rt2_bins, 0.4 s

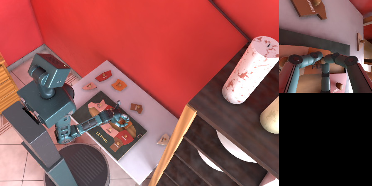R 409 -140 40, 49 -52 -70, -38 -85 36, 10, tips 0 -17 152, 5 3 147, -15 9 152. Base. Camera -202 -645 1736, 42 30 -86, 68 -73 8

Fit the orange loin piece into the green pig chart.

0 131 121 148 128 128 120 186 128 116 129 143 137 132 117 135 128 128 128 128
